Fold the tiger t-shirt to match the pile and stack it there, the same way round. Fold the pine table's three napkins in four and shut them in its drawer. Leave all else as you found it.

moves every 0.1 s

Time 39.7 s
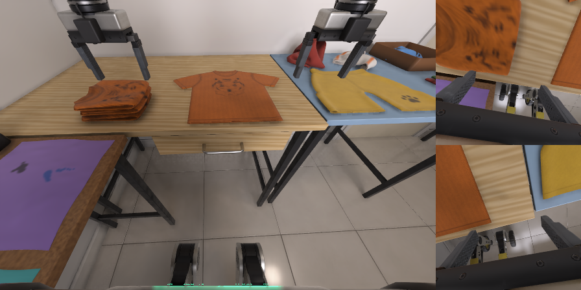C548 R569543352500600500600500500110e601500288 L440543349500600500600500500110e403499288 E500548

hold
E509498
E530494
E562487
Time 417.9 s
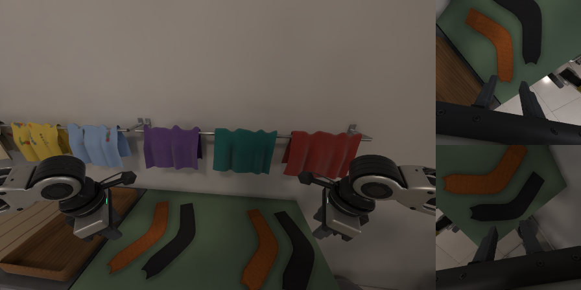C524 R569591318500597526549478584039e626537260 L433591318500597526551522417040e376536259 E500525

E488529
E479551
E476560
E481547
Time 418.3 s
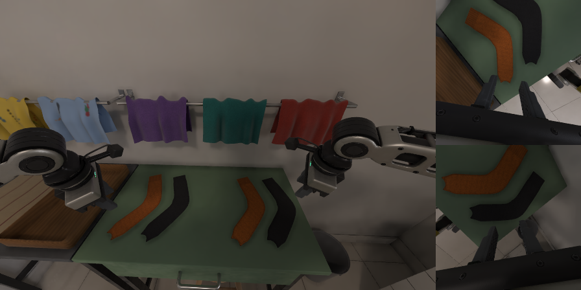C536 R561587325497597526542478588039e623533271 L427588314498597526558522421040e375532251 E495536

hold
hold
hold
hold
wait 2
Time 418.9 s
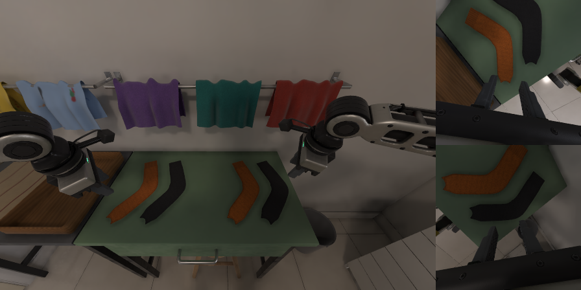C539 R559586327497597526540477589039e622532275 L425586312497597526560522423040e374531248 E494540

R500489501503497499500 L510488507503505502500
R500477502506494497500 L520477514506510503500
R499473504507493497500 L524473517506512504500
R498474505506493497500 L523474518506512504500
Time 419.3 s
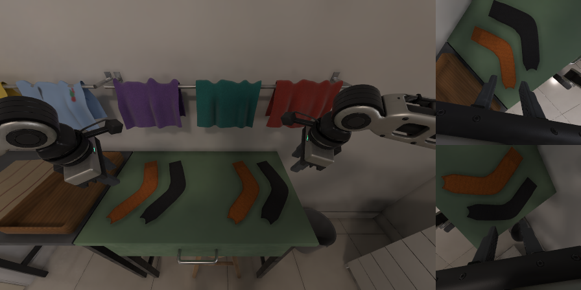C539 R559578328498595533533470590039e623530274 L431579317497595532549530418040e376529255 E494540

R498475506506493497500 L523475518507511504500
R497476506507493497500 L523475517507511503500
R497476507507493497500 L522475517506512503500
R497476508507493497500 L522476517506512504500
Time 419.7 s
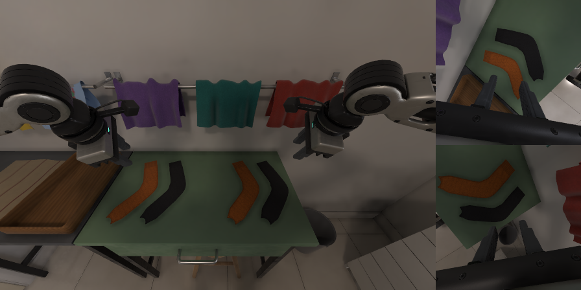C539 R558567330498591542521460589039e622528275 L441567325499591542532540414040e381525264 E494540

R496477508507493497500 L522477517507512504500e512487517
R495478509507493497500 L522478518507512503500
R495478509507493497500 L521479517507512503500
R495479509506493497500 L521479517507511504500
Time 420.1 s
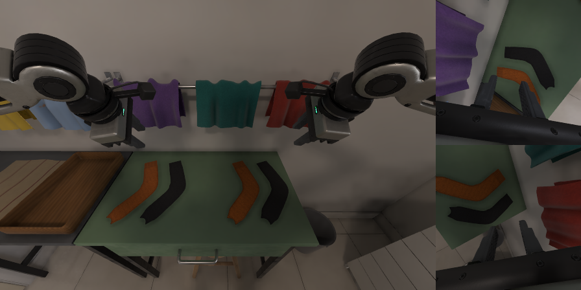C539 R556558334497586551510450586039e621526277 L451558332502586551514550415040e386520272 E494540

R495480510506493497500 L521479517507511504500
R495481510507494498500 L520480518506511503500
R493481510506496499500 L520482517505507502500
R493482510504499499500e495490507 L519482516504502501500
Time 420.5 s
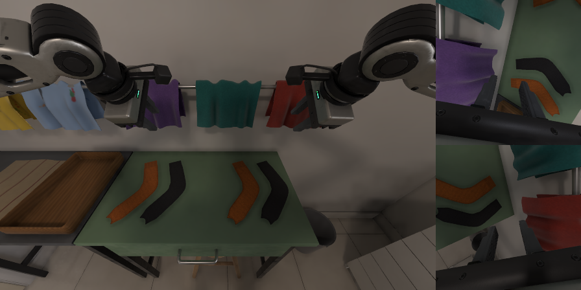C539 R553549338495581558501442581039e620524279 L460549340506582558499558418040e393517278 E494540

R492483512503500500500 L519483517504500500500
R491483513503500500500 L518483517504500499500
R490484514503500500500 L518483517503500500500
R488484516504500500500 L518484517503500500500e519488511
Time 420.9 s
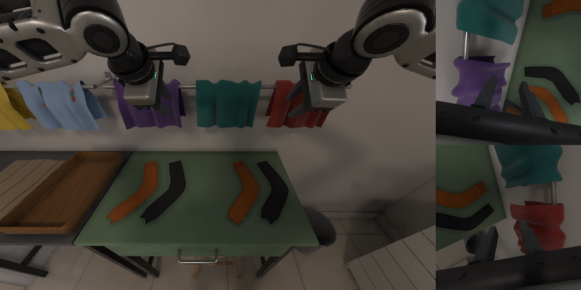C539 R549542344495579561500438579039e616519284 L468541347506579561499562421040e401513284 E494540

R487484517504500500500 L518484517504500500500
R486484517504500500500 L517484516504500500500
R485485518503500500500 L517485516504500500500
R485486519503500500500 L517486517504500499500
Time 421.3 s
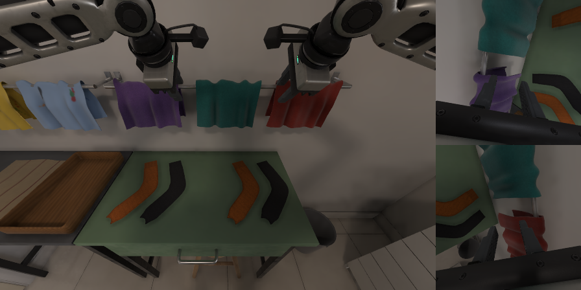C539 R543535352496575566500434575039e609516290 L476535355505575566499566425040e409508289 E494540

R485487520504500500500 L517487517503500499500
R484487521504500500500 L516487517503500500500
R483488522504500500500 L516487517504500500500
R483489521503500500500 L514489516504500500500
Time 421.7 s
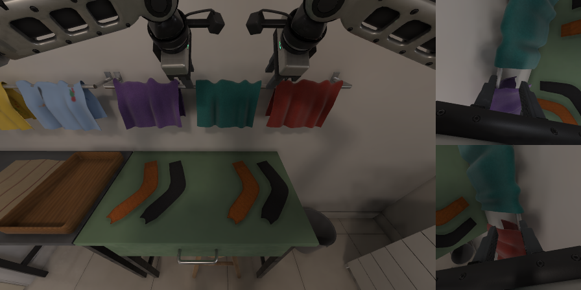C539 R536529361496572569500431572039e601513297 L483529362506572569500569428040e417506292 E494540

R489493513502500500500 L509494510
L503498503
hold
hold
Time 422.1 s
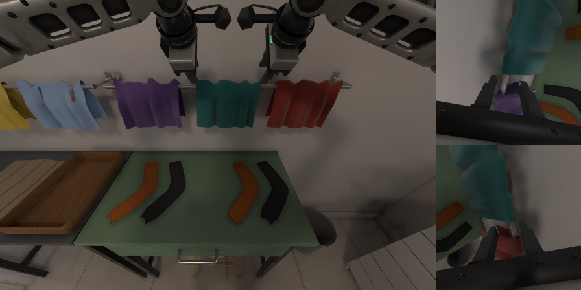C539 R533527364496571571500429571039e598512299 L485527365506571571500571429040e420506293 E494540

R501505506499500501503 L501505506498500500503
R502509512497500501505 L503509512497500500504
R502512514496500500500 L504512515496500500500
R501511513496500500500 L503511514496500500500
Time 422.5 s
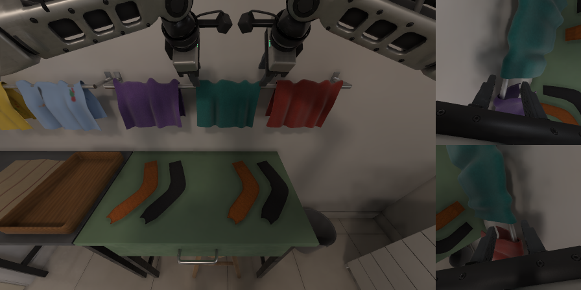C539 R534530368495573568501432573044e597514300 L486530369506574568499568426044e423507295 E494540

R500510511496500500500 L502510511497500500500
R501510510496500500500 L501510510497500500500
R500511510e497500502 L501510509498500500503
R500510510500500500503 L501510509
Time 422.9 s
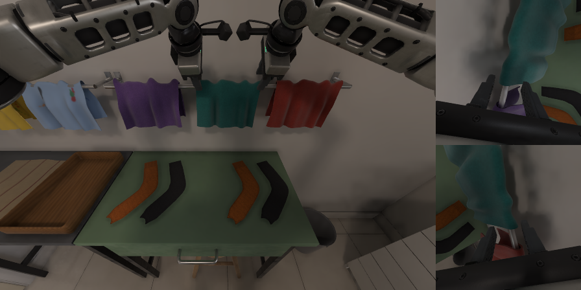C539 R534535373495577564501436577044e595515301 L487535373506577564500564423047e427510297 E494540

R500509509 L500510509
R500511508 L500510509
R500510508 L500510508
R500508507 L500509507
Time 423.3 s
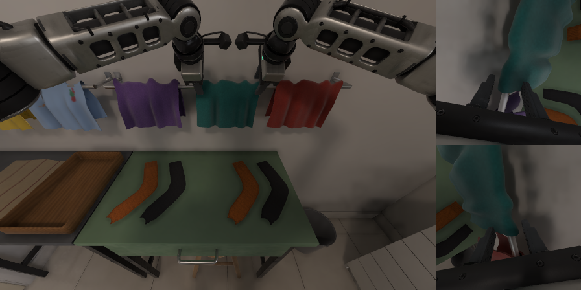C539 R534539377495576564501436577047e594517302 L487539377506576564499564423047e429512298 E494540

R500506505 L500506505
R500504503 L500504503
R500502501
hold
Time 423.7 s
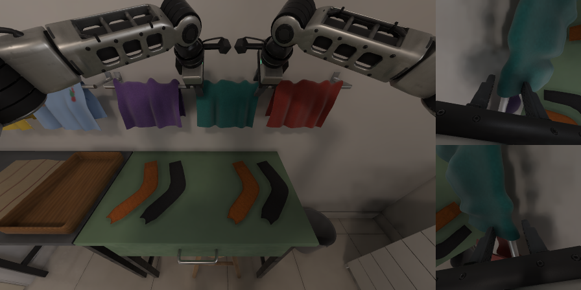C539 R534541378495576564501435576047e594518303 L487541379506576564500564424047e429514299 E494540

R500500500500500500497 L500500500500500500497
hold
L500500500500500500497
hold
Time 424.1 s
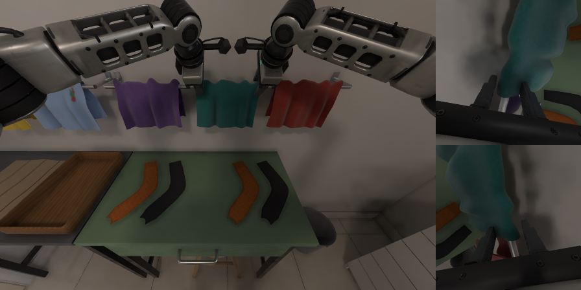C539 R534541378495576564501435576044e594518303 L487541379506576564500564424041e429514299 E494540

R500500500500500500497 L500500500500500500497
hold
R500500500500500500497 L500500500500500500497
hold
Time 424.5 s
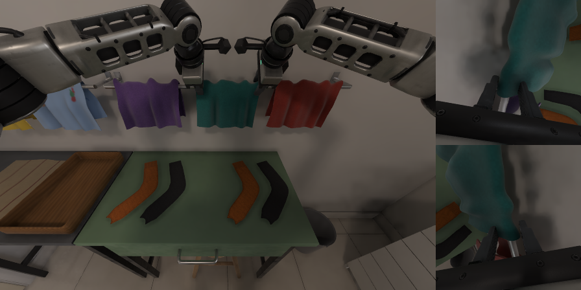C539 R534541378495576564501435576038e594518303 L487541379506576564500564424035e429514299 E494540

R500500500500500500497 L500500500500500500497
hold
R500500500500500500497 L500500500500500500497
hold
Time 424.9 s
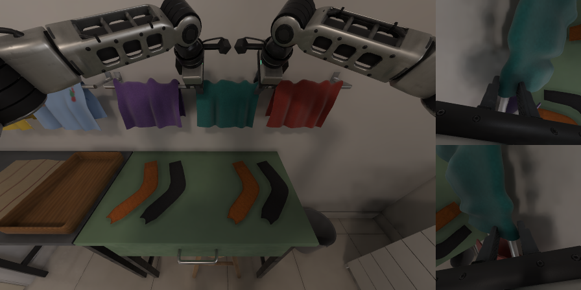C539 R534541378495576564501435576032e594518303 L487541379506576564500564424029e429514299 E494540

R500500500500500500497 L500500500500500500497
hold
R500500500500500500497 L500500500500500500497
hold
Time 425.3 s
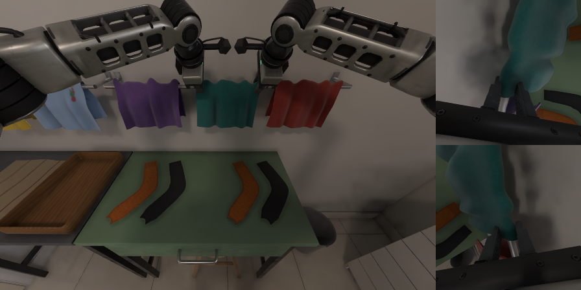C539 R534541378495576564501435576026e594518303 L487541379506576564500564424023e429514299 E494540

R500500500500500500497 L500500500500500500497
hold
R500500500500500500497 L500500500500500500497
hold
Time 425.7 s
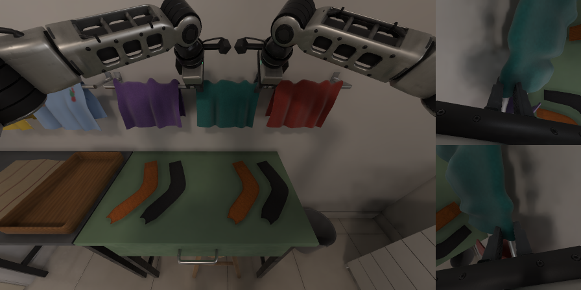C539 R534541378495576564501435576020e594518303 L487541379506576564500564424017e429514299 E494540

R500500500500500500497 L500500500500500500497
hold
R500500500500500500497 L500499500500500500497
hold
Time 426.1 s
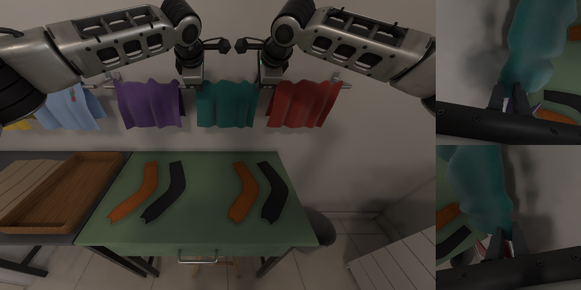C539 R534541378495576565501435576014e594518303 L487541379506576564500564423014e429514299 E494540

R500500500500500500497
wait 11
R499500499
hold
hold
R499500499500500500508 L500499500500500500508
hold
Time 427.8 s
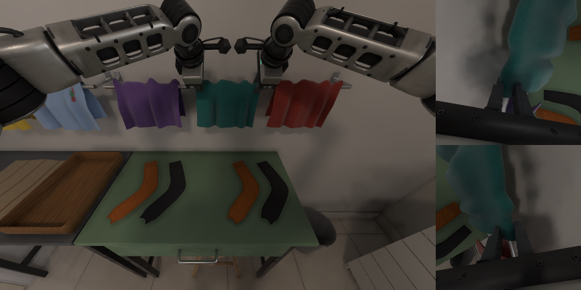C539 R534541378495576564500435576022e594518303 L487541379506576564500565424022e429514299 E494540

hold
hold
R500500500500500500522 L500502500500500500522
R500500500
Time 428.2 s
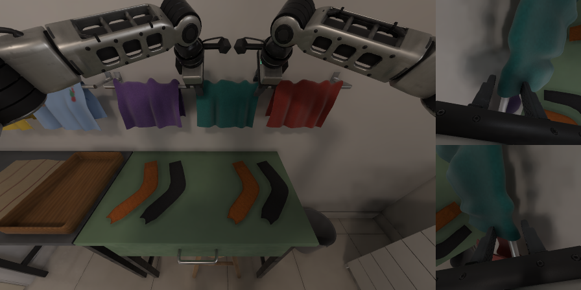C539 R534541378495576564500435576044e594518303 L487541379506576564500565424044e429514299 E494540

hold
L500500500
R500497498 L500496498
R500491495 L500491495
R500483490 L500484489e497488496
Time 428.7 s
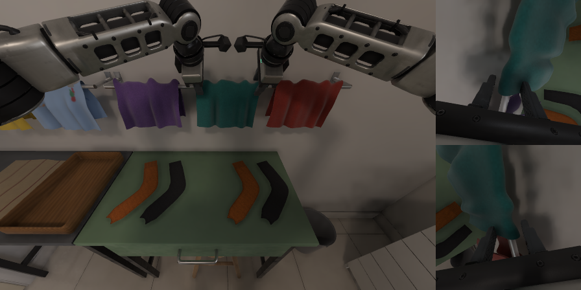C539 R534540377495576564500435576044e594517302 L487540378506576564500565424044e429513298 E494540

R500477485 L500478484e495484494
R500477482 L500476482
R500481481 L499481481
R501489482499500500500 L499489482498501500500
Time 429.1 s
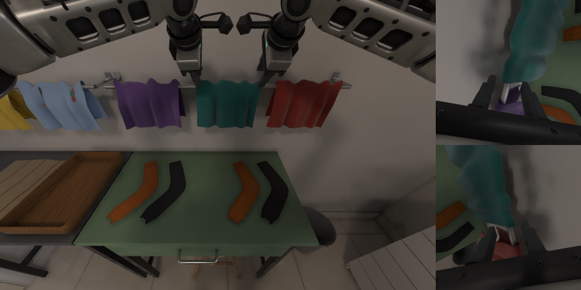C539 R534530370495576565500435576044e595513301 L487530370506576565500565424044e426507296 E494540

R502496482497500500500 L498496483497500500500
R503501482495500500500 L498501483496500500497
R504503483495500500500 L497503483495500500500
R505505483496501500500 L495505483495500500500
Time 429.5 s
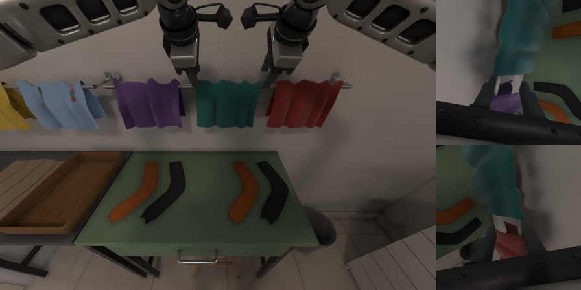C539 R535530362495580560501440580044e598512299 L486530363506580560499560420041e423506294 E494540

R505506482496500500500 L494506483496500500500
R506507482496500500500 L493507483496500500500
R507508482495500500500 L492509482496500500500
R509510482495500500500 L491511482495500500497
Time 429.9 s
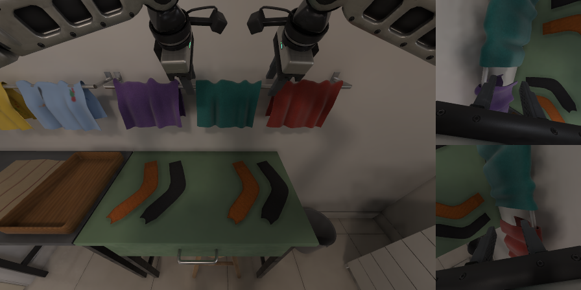C539 R538533354496583555501445583044e602514296 L483533355506583555499556417041e418507293 E494540

R509512482496500500500e513503490 L490512482495500500500
R510515482496500500497 L489513482496500500497e486502494
R511516482495500500500 L489516481496500500500
R512518481495500500500 L487518481495500500500
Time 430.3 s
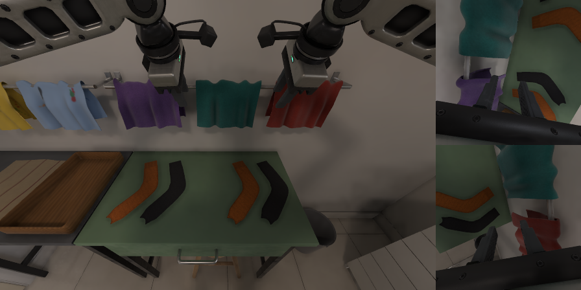C539 R542539346495586550501450587041e607516292 L478539347506586550500550414036e411509290 E494540

R513520481496500500500 L486521481495500501500
R513523481496500500500 L486523481496500500500
R514526481495500500500 L485525481496500500500
R515528481495500500500 L483528481495500500496
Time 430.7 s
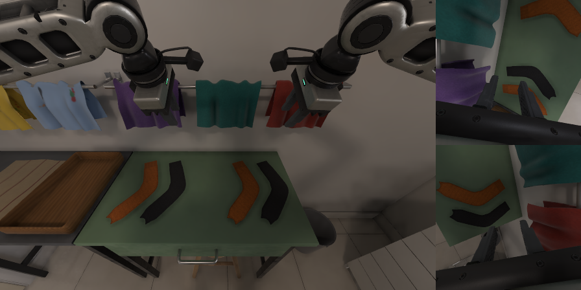C539 R548549338495589545501455589041e614521286 L472549339506589545499545411036e403514287 E494540

R516531480495500500500 L483531481495500500500
R517534480496500500500 L482534481495500500500
R518537480496500500500 L481537480495500500500e482514486
R519539480495500500500 L481540480496500500500
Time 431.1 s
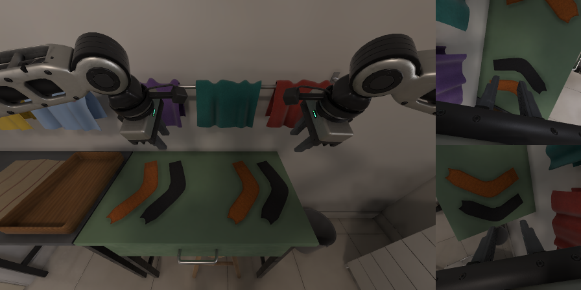C539 R556564329495592539501461592041e622527276 L464564330506592538499538408032e395521281 E494540

R519543479495500500500 L480543480496500500500
R515534484497500500500 L484534484496500501497
R507516492 L492516492
hold
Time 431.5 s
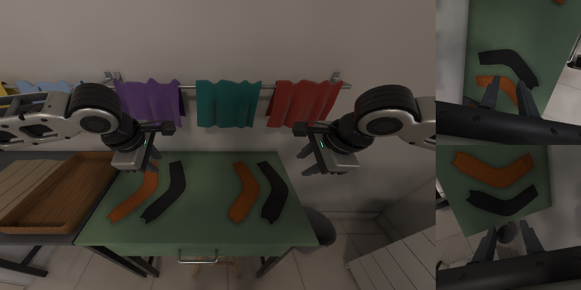C539 R562577322495594535501465594041e626531267 L458577324506594534499534406029e389527276 E494540

L500500500500500500500
R500500501
hold
R500500500
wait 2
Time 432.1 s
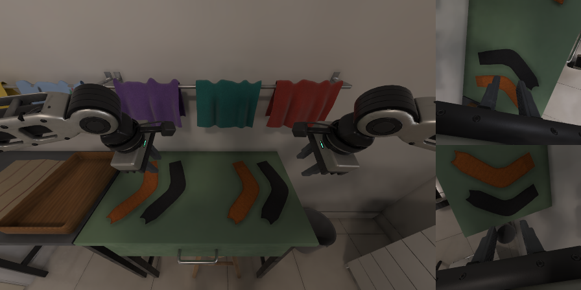C539 R562577322495594534501466594041e626531267 L458577323506594534499534406029e389527276 E494540

B497500499
B488500498
B476500496
B463500493
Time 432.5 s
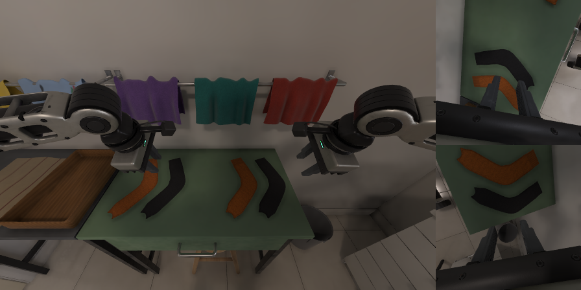C539 R562577322495594534501466594041e626531269 L458577323506594534499534406029e388527277 E494540

B453500490
B445501489
B440501489
B437501488
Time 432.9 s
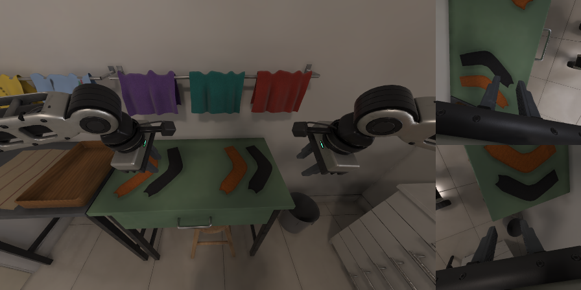C539 R562577322495594534501466594041e626531271 L458577324506594534499534406029e388527279 E494540

L500500500 B437501487
B440501488
B445500489
B453500491
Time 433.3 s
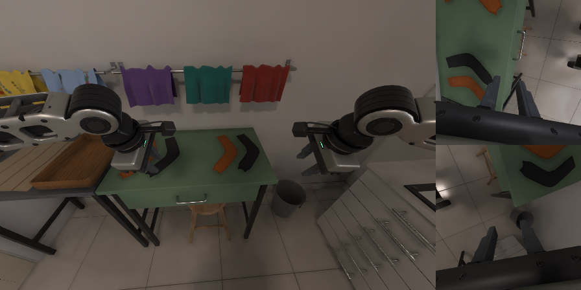C539 R562577323495594535501465594041e626531270 L458577324505594534499534406029e388527278 E494540

B462500493
B474500495
B486500497
hold
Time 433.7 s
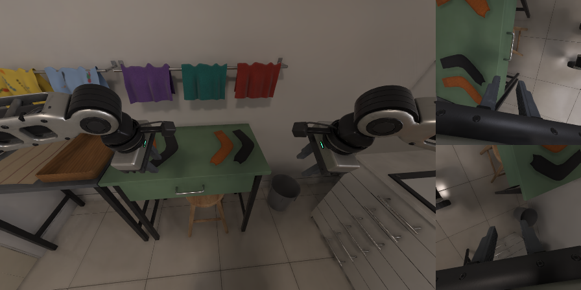C539 R562577323495594535501465594041e626531267 L458577324505594534499534406029e389527276 E494540

hold
hold
hold
hold
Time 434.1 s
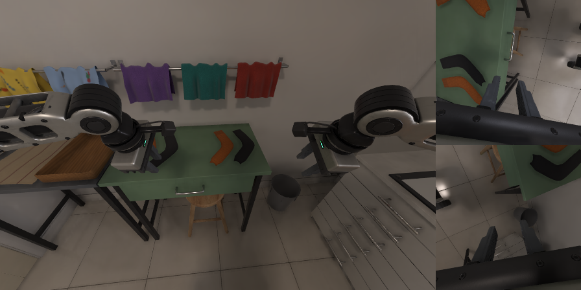C539 R562577323495594534501466594041e626531267 L458577324505594534499534406029e389527276 E494540

hold
hold
E504507
E514523
E524539
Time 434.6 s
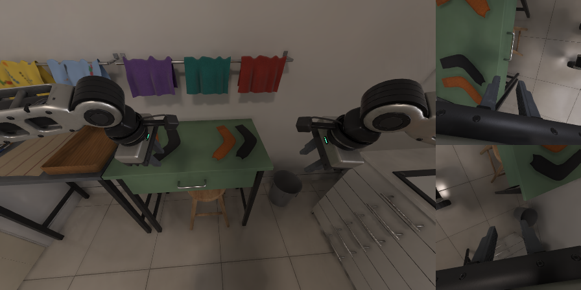C542 R564576321496594535504466594041e627530263 L461576325507594534496534406029e390526280 E496543

E525541
hold
hold
hold
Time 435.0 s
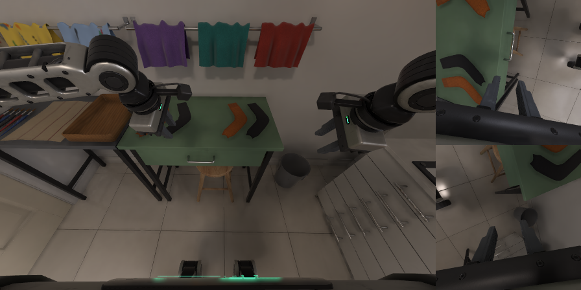C549 R571574318499594535511466593041e629528255 L468574330509594533489534407029e394524289 E500550

hold
hold
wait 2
L503512503
L505524506501499500500
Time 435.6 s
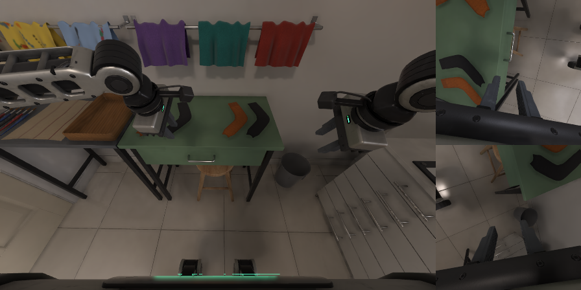C549 R571574318499594535511466593041e629528255 L469578331509594533489534407029e394525290 E500550

L506529508501498501500
L507528508501498501500
L507528507
L506529507501499500500
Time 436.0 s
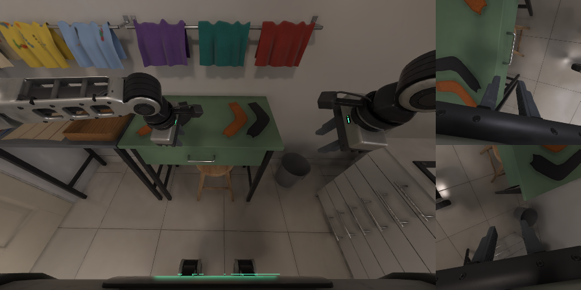C549 R571574318499594535511466593041e629528255 L471590334507594534491535407029e398531293 E500550

L506528507502498500500
L506528507
L506528507501499501500
L506528507501498501500e512511507
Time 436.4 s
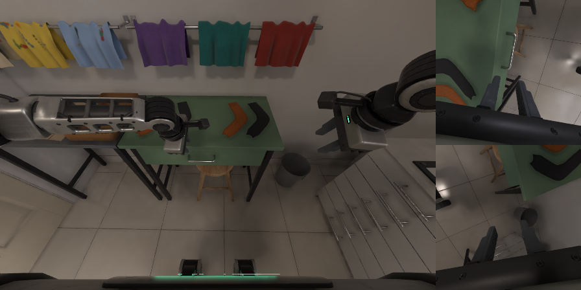C549 R571574318499594535511466593041e629528255 L474603337505593536493537407029e402538296 E500550

L506528508
L506528508501499501500
L506528507502498501500
L506528507
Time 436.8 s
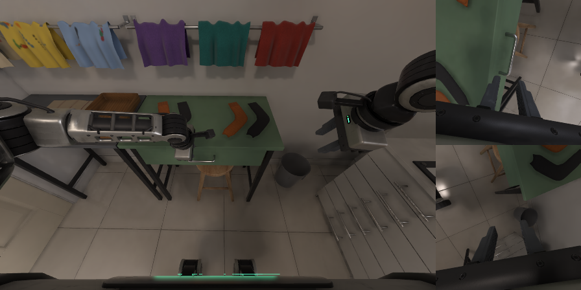C549 R571574318499594535511466593041e629528255 L477615341503592538495538408029e408544299 E500550

L506528507501499500500
L506528507501499500500
L507528507501498500500
L506528507501498501500
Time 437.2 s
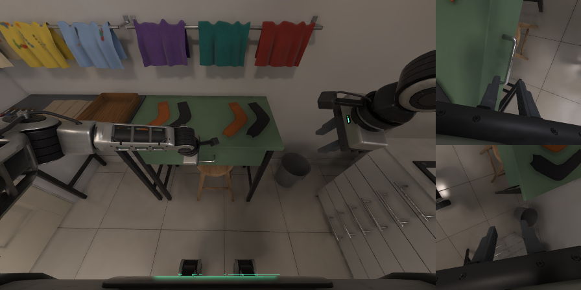C549 R571574318499594535511466593041e629528255 L480628344502592539497539408029e414551300 E500550

L506528507502499501500
L506525507502499500500e515512502
L504515504
L501505501
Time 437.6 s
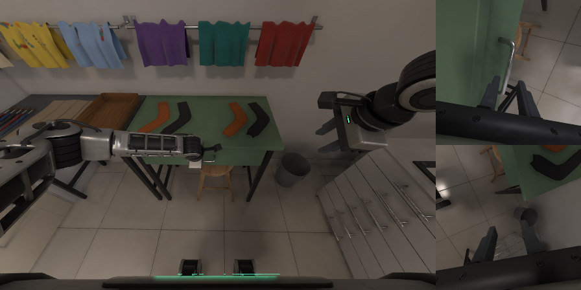C549 R571574318499594535511466593041e629528255 L481637346501591541498541409029e419556300 E500550

hold
hold
L500506504500500500497
L500513507
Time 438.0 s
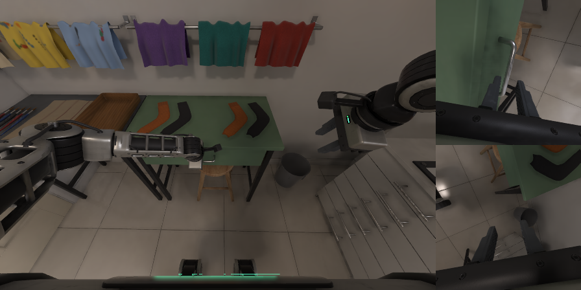C549 R571574318499594535511466593041e629528255 L481638347501591541498541409026e420557300 E500550

L500515507
L500514506
L500513506
L500512505
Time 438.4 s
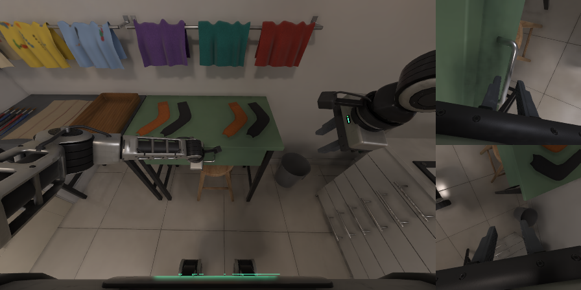C549 R571574318499594535511466593041e629528255 L481645350501591541498541409026e423560300 E500550

L501511504
L500510504
L500509504
L500509504
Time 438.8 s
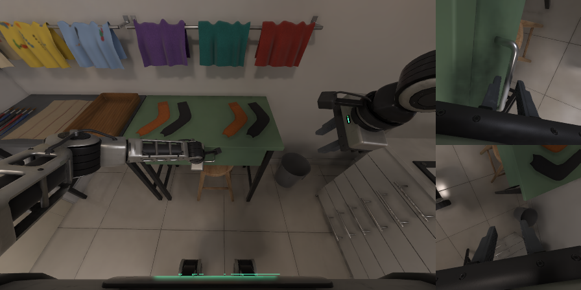C549 R571574318499594535511466593041e629528255 L481649352501591541498541409026e425563299 E500550

L501508504
L500507504
L500505503
L500503501
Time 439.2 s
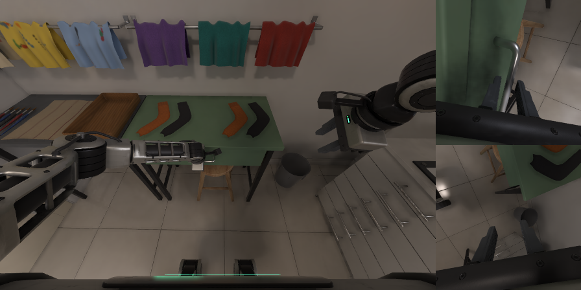C549 R571574318499594535511466593041e629528255 L482652353501591541498541409026e428564299 E500550

hold
hold
L500500500500500500490
hold
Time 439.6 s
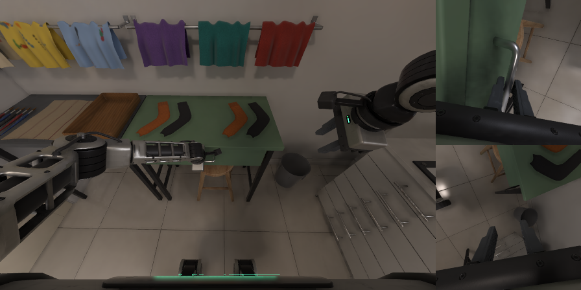C549 R571574318499594535511466593041e629528255 L481652353501591541498541409016e428564299 E500550

hold
hold
L500500500500500500493
hold
L500500500500500500491
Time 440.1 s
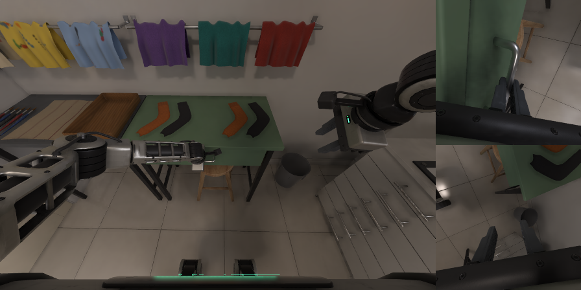C549 R571574318499594535511466593041e629528255 L482652353501591541498541409009e428564299 E500550

hold
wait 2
L500500499
L500500498
L500500498
